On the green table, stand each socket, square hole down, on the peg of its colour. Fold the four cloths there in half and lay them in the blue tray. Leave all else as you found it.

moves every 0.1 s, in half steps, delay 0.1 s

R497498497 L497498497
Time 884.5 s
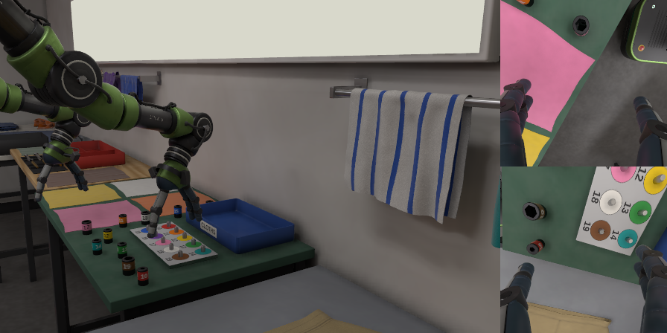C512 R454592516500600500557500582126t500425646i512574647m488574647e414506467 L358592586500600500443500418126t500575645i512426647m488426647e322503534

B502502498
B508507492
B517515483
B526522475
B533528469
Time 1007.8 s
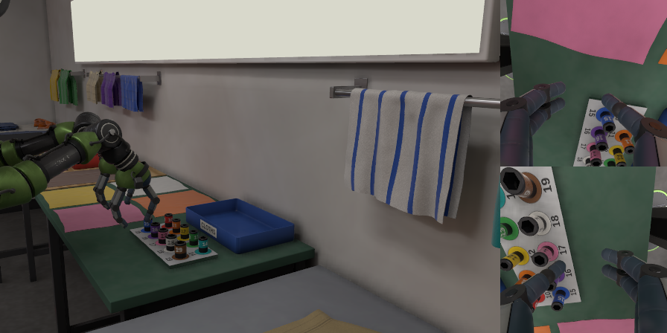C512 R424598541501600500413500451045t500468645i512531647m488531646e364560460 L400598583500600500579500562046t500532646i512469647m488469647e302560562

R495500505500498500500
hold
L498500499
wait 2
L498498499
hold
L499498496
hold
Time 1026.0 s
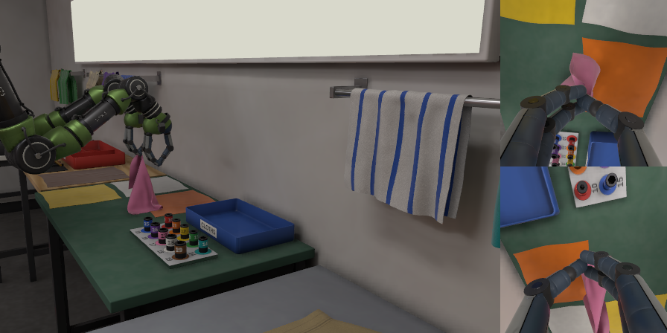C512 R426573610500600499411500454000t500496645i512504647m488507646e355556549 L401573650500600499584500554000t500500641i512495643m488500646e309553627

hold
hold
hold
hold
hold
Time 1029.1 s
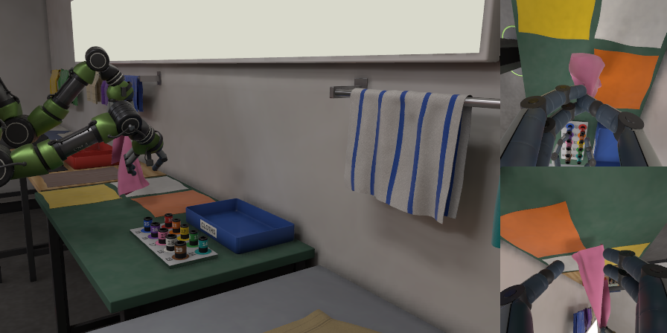C512 R416578604474576560408500460049t500466645i512533647m488533646e339560531 L387550649500600500584500554000t500500641i512495643m488500646e310553628

R491502496511502503500 L484490502
R495500497 L490494502
R498500499502500501500
hold
L498498499
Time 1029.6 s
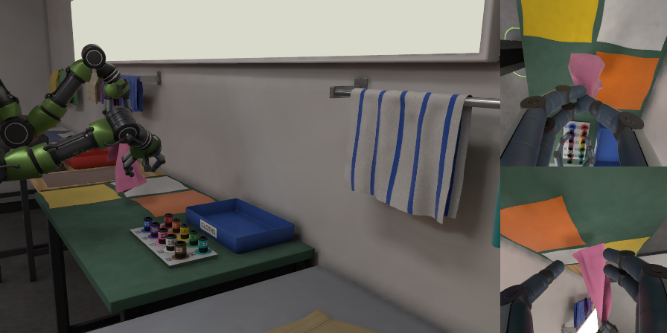C512 R415578603473571565408500461049t500466645i512533647m488533646e336561529 L385548650500600500584501554000t500500641i512495643m488500646e310553628

hold
hold
hold
hold
hold
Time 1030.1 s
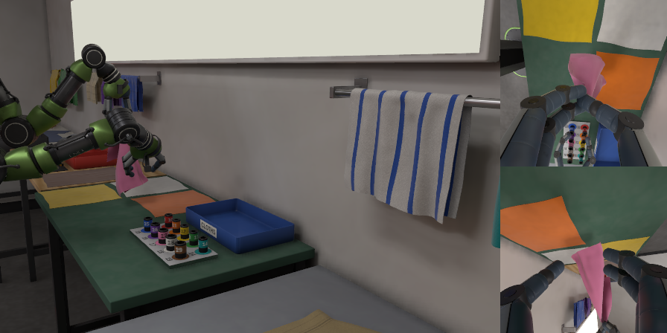C512 R415578603472571565408500461049t500466645i512533647m488533646e336561529 L385548650499600500584501554000t500500641i512495643m488500646e310553628

hold
hold
hold
hold
hold
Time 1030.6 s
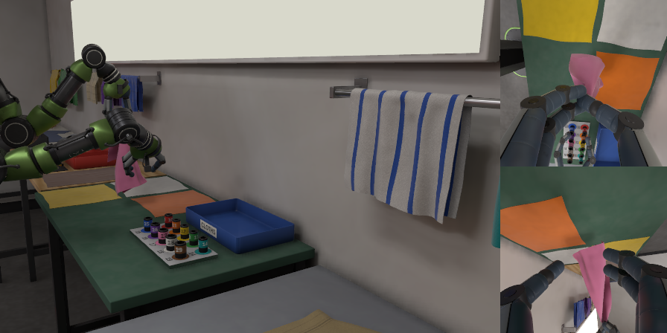C512 R415578603472571565408500461049t500466645i512533647m488533646e336561529 L385548650499600500584501554000t500500641i512495643m488500646e310553628

hold
hold
hold
hold
hold
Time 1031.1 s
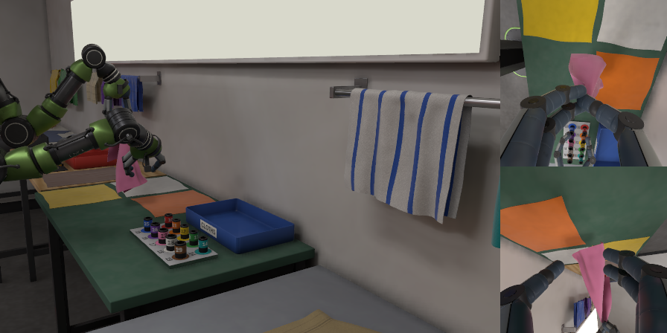C512 R415578603472571565408500461049t500466645i512533647m488533646e336561529 L385548650499600500584501554000t500500641i512495643m488500646e310553628

hold
hold
hold
hold
hold
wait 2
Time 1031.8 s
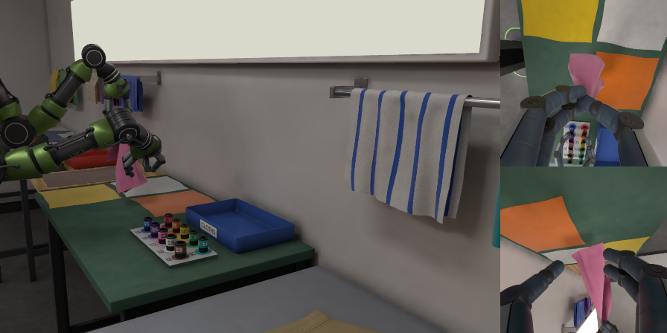C512 R415578603472571565408500461049t500466645i512533647m488533646e336561529 L385548650499600500584501554000t500500641i512495643m488500646e310553628

hold
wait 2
Rt500504500i500495500m500496500 L497500497
R498500499498500499500t500503500i500497500m500497500 L496500491
R497500497495498497500t500512498i500491498m500491499 L493502481
R497502495491498496500t500502500i500497500m500498500 L491504471
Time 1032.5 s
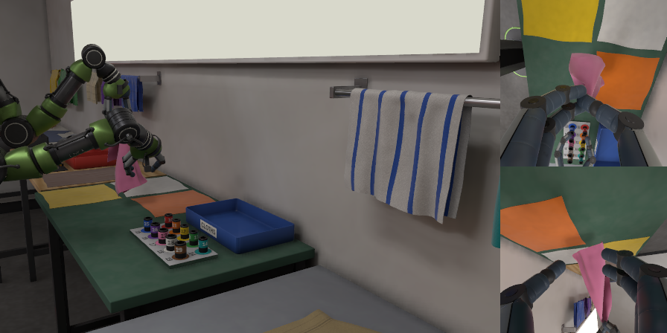C512 R415579603472571565408500461045t500469645i512530647m488531646e336561529 L385548649499600500584501554000t500500641i512495643m488500646e310553628

R498502492488498495500t500510498i500491499m500492499 L491506463
R498502490488498495500t500497501i500502501m500501501 L490508457
R498504490488498495500 L489508455
R498504492488498495500 L489508455
R498504492488498495500i500502500 L489506455
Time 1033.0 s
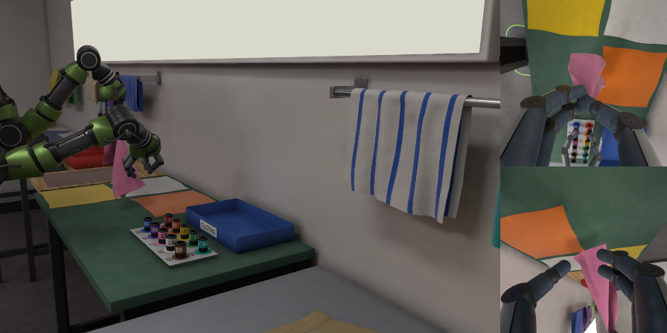C512 R415580601474577559409500459036t500473645i512526647m488526647e336561530 L383550641500600500584501554000t500500641i512495643m488500646e307554624

R498504490488498495500 L489508455500500498500
R498504490486498495500 L489508455
R498504490486498495500 L489508455
R496504493488498495500 L489508455
R496504493488498493500 L487508456
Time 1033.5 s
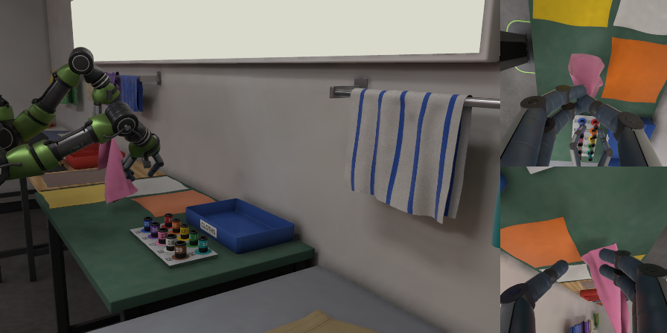C512 R415581599476583550409500458039t500471645i512528647m488527647e337561530 L381552631500600500584500554000t500500641i512495643m488500646e304555621

R498504492488498493500 L487508454
R498504490488498495500 L487508456
R498504490488498495500 L489508455500500500500
R498504492488498495500 L490510457
R496504493486498493500 L488516458
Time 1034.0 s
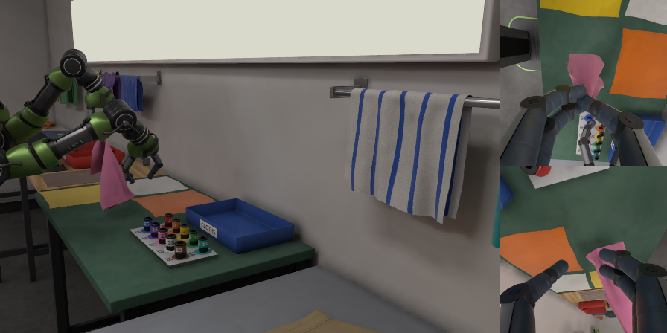C512 R415582597480588542410500457039t500471645i512528647m488527647e337561530 L379554621500600500584500554000t500500641i512495643m488500646e301556618

R498504492486498493500 L487522464
R496504491488498495500 L486530477
R496504493488498495500 L487536491
R496506493488498493500 L487540505
R498506492488498493500 L487540515
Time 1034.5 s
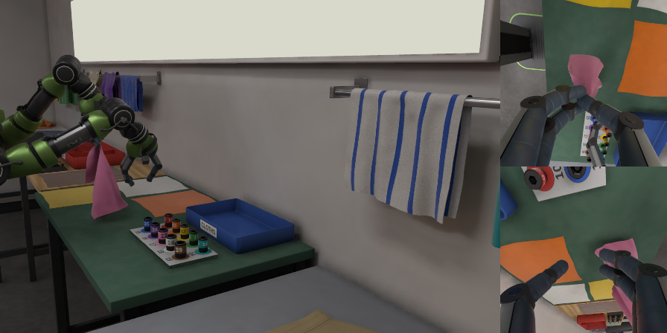C512 R415584595483593533411500455039t500471645i512528647m488527647e337561530 L377560614500600500584500554000t500500641i512495643m488500646e296558616

R498506492488498493500 L489538523
R496506493488498495500 L490536527
R496506493488498495500 L491534529
R496506493488498495500 L489532531
R496506493488498493500 L490530533
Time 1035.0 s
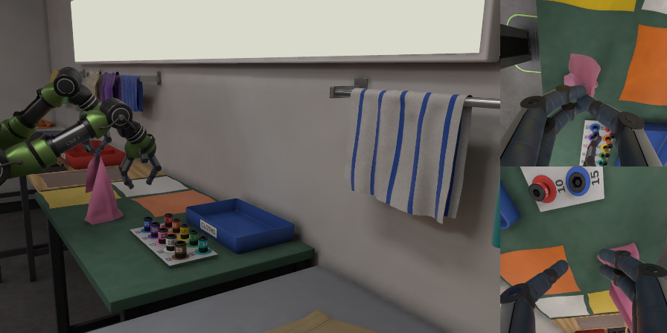C512 R415586593488596524411500454039t500471645i512528647m488527647e336561530 L375569619500600500584500554000t500500641i512495643m488500646e288559619

R494506493488498493500 L490528535
R494508493488498493500 L490528535502500500500
R495508495488498495500 L490530533
R493508496488496495500 L492530535
R493510496488496493500 L492530535
